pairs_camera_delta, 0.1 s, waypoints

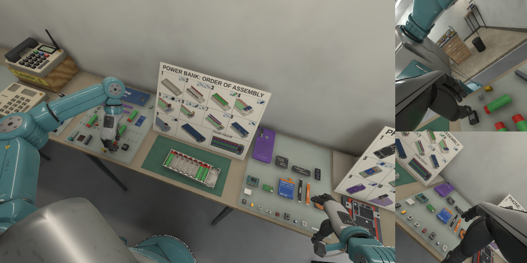R 351 261 579, -5 51 86, 33 -80 50, 96, tips 15 -12 123, 21 106 124, 4 106 125. L -322 42 762, -5 55 84, 12 -83 55, 21, tips 15 -29 125, 21 -65 125, 4 -65 126. Base. Camera 1620, 5 -52 -86

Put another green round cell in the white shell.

R: position x=+0 y=+0 z=+0 rotation rx=-0.1 ry=-0.1 rz=+0.0 thumb thumb_x=+0 thumb_y=+0 thumb_z=+0 | L: position x=-43 y=-7 z=+13 rotation rx=+1.5 ry=+5.2 rz=+8.4 grip=-1 thumb thumb_x=+0 thumb_y=-1 thumb_z=+0 index index_x=+0 index_y=+0 index_z=+0 middle middle_x=+0 middle_y=+1 middle_z=+0 | base forward=+0 left=+0 turn_left=+0.0
